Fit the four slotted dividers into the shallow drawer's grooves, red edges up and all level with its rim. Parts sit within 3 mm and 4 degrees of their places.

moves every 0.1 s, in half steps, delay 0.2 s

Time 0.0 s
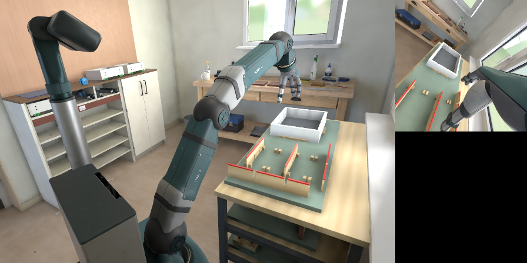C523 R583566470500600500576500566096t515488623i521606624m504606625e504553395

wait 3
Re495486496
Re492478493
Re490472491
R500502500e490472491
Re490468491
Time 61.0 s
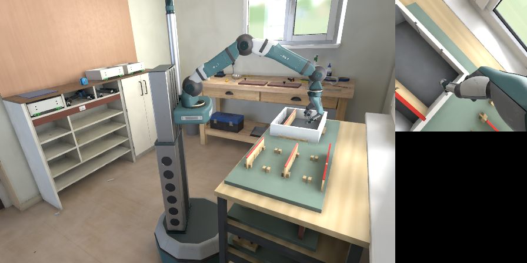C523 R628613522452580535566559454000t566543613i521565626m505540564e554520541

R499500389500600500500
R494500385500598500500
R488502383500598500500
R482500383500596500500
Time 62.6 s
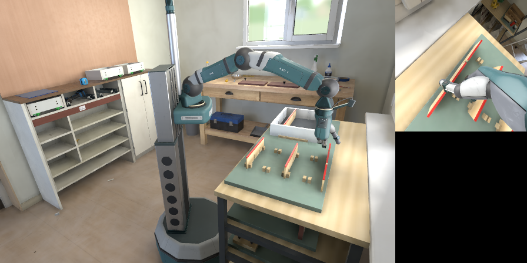C523 R625617468536580548452560436000t566543613i521565626m505540564e549533515

hold
R501504496
R505512491498502499500
R504526493
R501536496
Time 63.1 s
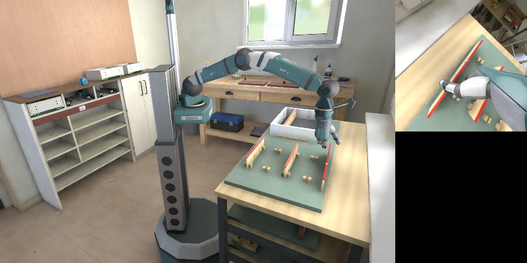C523 R625617467536580548452560436000t566543613i521565626m505540564e549533515

R500546500500500500500
R501550498
R503542497
R503532497
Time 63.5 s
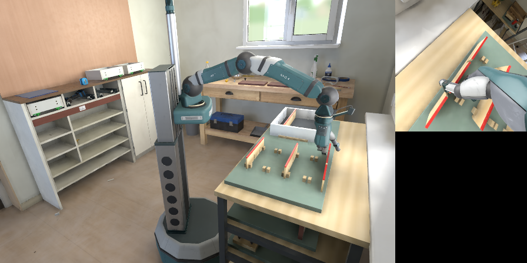C523 R625626467537580548452560436000t566543613i521565626m505540564e550537513

R505518497
hold
R503500499
hold
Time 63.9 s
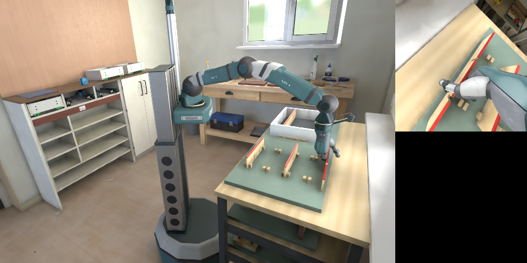C523 R626631466537580548452560436000t566543613i521565626m505540564e551542512

R500500500
hold
Rt485517497
Rt480530489
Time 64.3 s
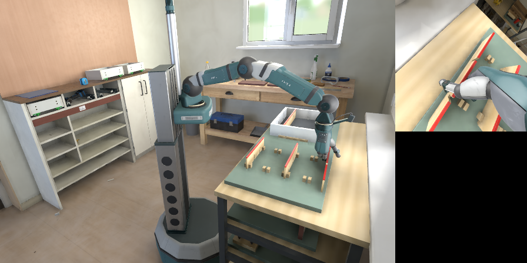C523 R626631466537580548452560436000t566543613i521565626m505540564e552542512

Rt480532484
Rt487524481
Rt492514483
Rt490511482i501500500
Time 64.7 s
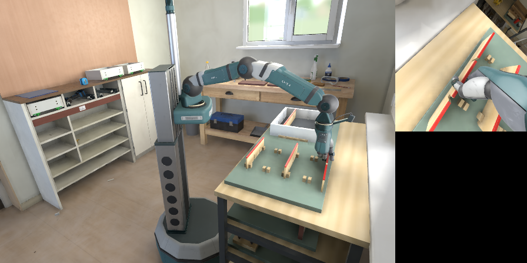C523 R626631466537580548452560436000t546572602i521565626m505540564e552542512

Rt491510482i501499499
Rt491509482i502498499
Rt492509483i503496499
Rt493509487i504495499
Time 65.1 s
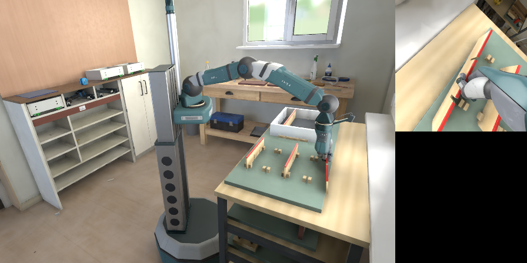C523 R626631466537580548452560436000t540580590i520566625m505540564e552542512

Rt493509489i504493499
hold
hold
R500488500
R500470500
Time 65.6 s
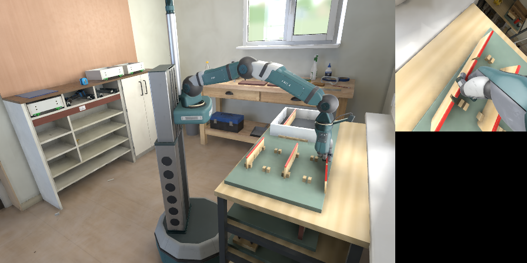C523 R626631466537580548452560436000t540581591i521566625m505540564e552542512

R500440500
R500418500
R503408503
R505414510
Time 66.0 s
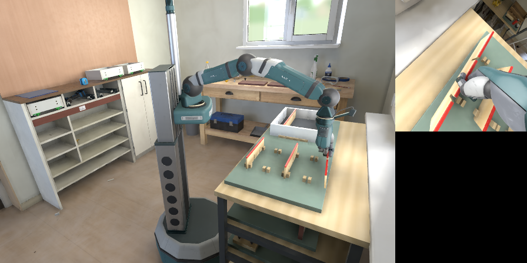C523 R626623466537580548452560436000t541581591i521566625m505540564e551539513

R516436528
R530460551
R546484581
R555494605
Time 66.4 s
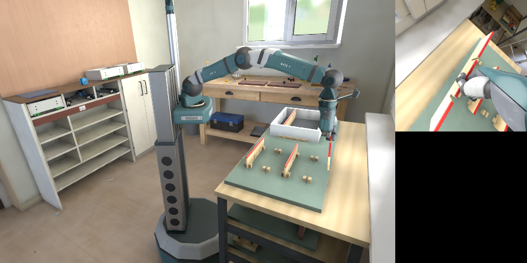C523 R629607470537580548452560436000t541581591i521566625m505540564e549532516

R558500623500502500500
R556500631
R548500634
R542500635499502502500
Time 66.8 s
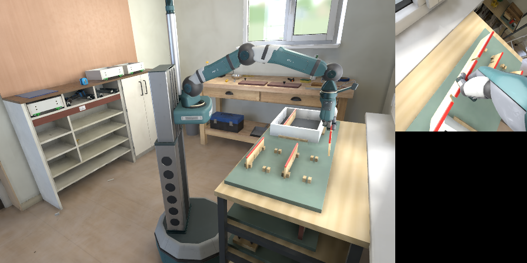C523 R640606492537580547451560437000t541581591i521566625m505540564e554529526

R535498637
R530498639
R522498639500500500500
R515500639500502500500
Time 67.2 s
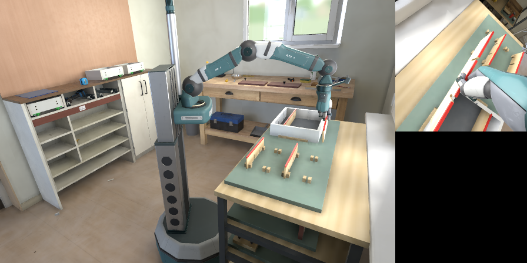C523 R649606521537580547450560438000t541581591i521566625m505540564e558526539

R509500639
R503498637
R497498631
R493500622499502502500
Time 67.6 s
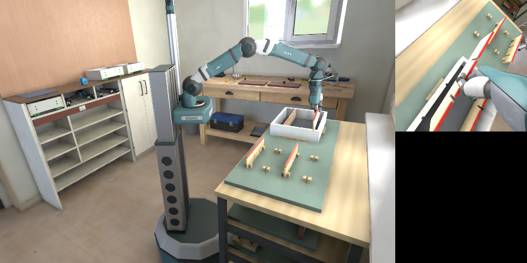C523 R652606550538580547450560438000t541581591i521566625m505540564e559524552

R492502598
R493504569
R494508538
R495510515
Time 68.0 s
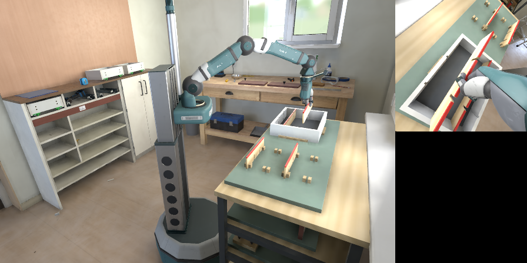C523 R651607573538580546448560439000t541581591i521566625m505540564e558522564

R499510504
R500508500
R500506500
hold
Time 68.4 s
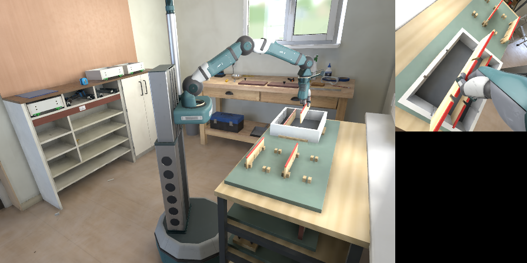C523 R651609577538580546448560439000t541581591i521566625m505540564e558522566

hold
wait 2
R500504500499502502500
R502510501499502504500
R504514501499502504500
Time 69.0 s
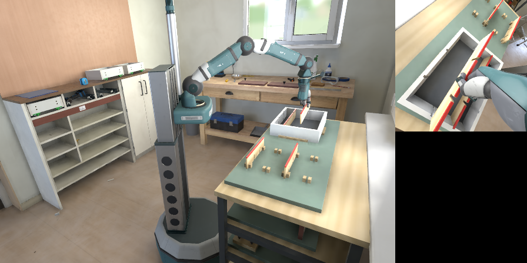C523 R651609577538580546448560439000t541581591i521566625m505540564e558523566

R504514501499502504500
R502510501499502504500
R499512502
R500514500
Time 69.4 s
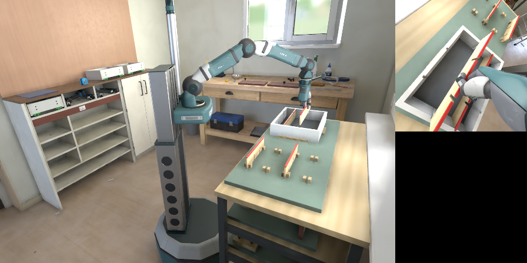C523 R651612577536581545446558439000t541581591i521566625m505540564e560525567

R500516500
R500518500
R500518500
R500514500
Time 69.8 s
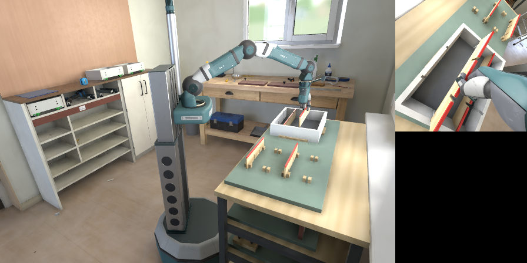C523 R651615577536582545445557439000t541581591i521566625m505540564e561527567

R500510500
hold
hold
hold
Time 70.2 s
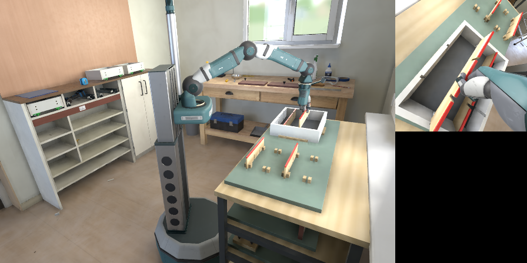C523 R651618577536582545445558439000t541581591i521566625m505540564e562529567

R500504500
R500508500
R500508500
hold
hold
